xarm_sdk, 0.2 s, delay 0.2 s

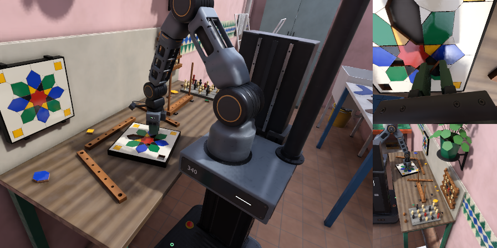R 39 -355 57, -1 -1 -100, -82 -57 1, 19. Base. Camera 616 210 561, -71 -49 -50, -61 79 10
arm.set_servo_cartesian([38.5, -354.7, 56.9, 179.3, 0.1, -55.2])
arm.set_gripper_position(174)
base.move(0.0, 0.0, 0.0)

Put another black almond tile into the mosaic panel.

arm.set_servo_cartesian([85.3, -387.1, 49.5, 179.7, -0.5, -64.3])
arm.set_gripper_position(2)
